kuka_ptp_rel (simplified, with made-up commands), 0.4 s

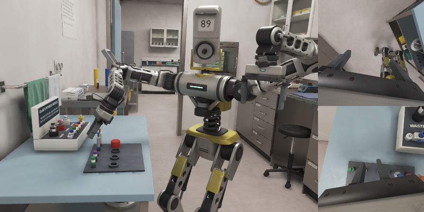R joints 104 35 -113 92 -113 71 88, 582 -210 918, 49 -23 -84, -41 -91 1, 32. L joints 5 120 15 104 124 -101 20, 325 396 1119, 0 0 -100, 0 -100 0, 110. Torso joints 355. Base. Camera 1135 682 1268, -72 -66 -21, -68 74 3

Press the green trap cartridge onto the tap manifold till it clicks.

R: PTP_REL {A1 -4.81, A2 -12.22, A3 2.44, A4 -13.48, A5 1.02, A6 -2.43, A7 -4.14}
L: PTP_REL {A1 -0.03, A2 0.07, A3 0.05, A4 0.02, A5 0.05, A6 0.02, A7 0.05}
